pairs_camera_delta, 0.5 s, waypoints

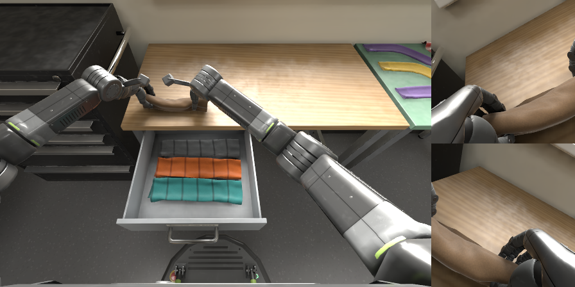R -79 -153 716, -21 49 84, 0 -86 50, 33, tips 15 25 124, 21 70 125, 4 74 125, -13 70 122, -28 70 109. L -242 -154 716, 20 49 85, 0 87 -50, 21, tips 16 -32 123, 21 -67 124, 4 -69 125, -13 -65 122, -27 -67 109. Base. Head 0 52. Camera 1322, 0 -55 -84

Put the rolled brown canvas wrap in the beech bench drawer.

R: position x=+0 y=-3 z=-5 grip=-20 thumb thumb_x=+0 thumb_y=+6 thumb_z=-1 index index_x=+0 index_y=-4 index_z=-1 middle middle_x=+0 middle_y=-2 middle_z=+0 ring ring_x=+0 ring_y=-4 ring_z=-1 little little_x=+1 little_y=-3 little_z=+0 | L: position x=+0 y=-4 z=-5 grip=-1 thumb thumb_x=+0 thumb_y=-1 thumb_z=+0 index index_x=+0 index_y=+0 index_z=+0 middle middle_x=+0 middle_y=+0 middle_z=+0 ring ring_x=+0 ring_y=+0 ring_z=+0 little little_x=+0 little_y=+0 little_z=+0 | base forward=+0 left=+0 turn_left=+0.0 | head pan=-0.1 tilt=+0.0
